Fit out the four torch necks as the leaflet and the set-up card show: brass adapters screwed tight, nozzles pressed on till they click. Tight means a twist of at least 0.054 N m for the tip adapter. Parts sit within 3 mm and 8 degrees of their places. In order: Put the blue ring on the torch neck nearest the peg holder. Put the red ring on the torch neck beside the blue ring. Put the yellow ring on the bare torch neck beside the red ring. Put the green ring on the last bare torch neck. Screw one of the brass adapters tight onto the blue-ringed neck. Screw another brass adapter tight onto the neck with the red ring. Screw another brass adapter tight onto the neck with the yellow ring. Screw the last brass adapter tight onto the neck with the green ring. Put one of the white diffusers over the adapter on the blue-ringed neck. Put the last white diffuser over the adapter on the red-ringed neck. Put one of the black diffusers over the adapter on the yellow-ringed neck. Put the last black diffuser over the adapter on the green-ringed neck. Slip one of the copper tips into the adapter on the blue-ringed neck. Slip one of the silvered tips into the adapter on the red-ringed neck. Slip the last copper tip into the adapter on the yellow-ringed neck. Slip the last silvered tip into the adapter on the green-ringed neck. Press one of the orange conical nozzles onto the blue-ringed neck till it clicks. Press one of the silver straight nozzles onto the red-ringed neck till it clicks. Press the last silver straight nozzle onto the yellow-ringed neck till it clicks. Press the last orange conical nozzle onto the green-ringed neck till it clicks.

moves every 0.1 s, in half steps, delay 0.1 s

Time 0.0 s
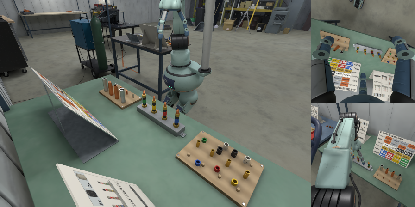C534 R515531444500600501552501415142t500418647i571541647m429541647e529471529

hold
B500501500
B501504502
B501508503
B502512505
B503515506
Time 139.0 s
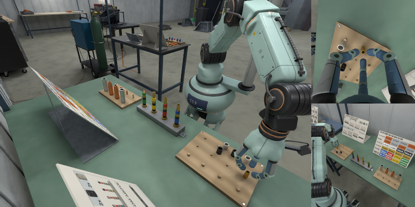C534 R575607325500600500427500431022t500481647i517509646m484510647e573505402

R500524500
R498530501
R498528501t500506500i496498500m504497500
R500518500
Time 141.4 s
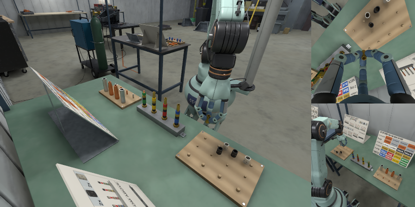C534 R544581358500600499461499408007t500490646i512507646m490505646e563480434

R425482577503476500500
R425484577501476502500
R424486580501476502500
R424490580501476502500
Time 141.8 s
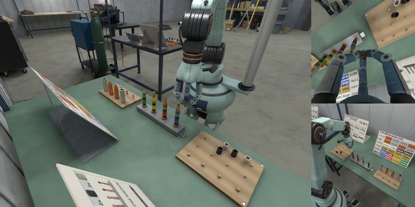C534 R527577375500600499480499402007t500490646i512507646m490505646e561476446

R423492578503476500500i487492492m514494492
R421494579503476500500
R422498581502476503500
R424502580502476503500
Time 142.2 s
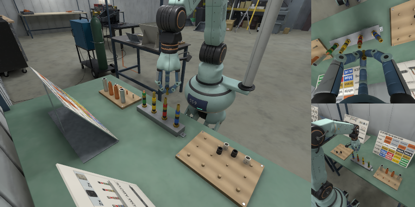C534 R511575393501600499498499400007t500490646i512507646m490506646e560474453

R423506578501476502500
R423512576501476502500
R434524566503478500500
R446534555503480500500
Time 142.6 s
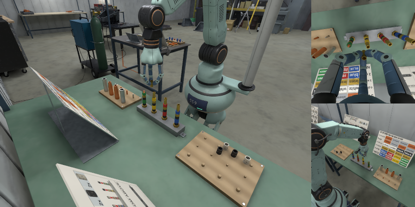C534 R494576410501600499517499401007t500490646i512507646m490506646e557474456

R469536532502488503500
R488532511
R498520501501498502500
hold
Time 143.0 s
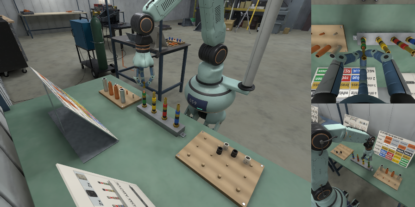C534 R487583418500600500526500403007t500490646i512507646m490506646e552476455

hold
R500500500
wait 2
R500502500
R500508500
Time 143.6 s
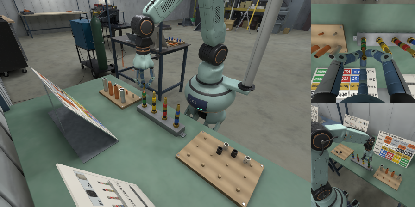C534 R487584418500600500527500404007t500490646i512507646m490506646e551476454

R500510500
R499510498
R497512500
R498512501
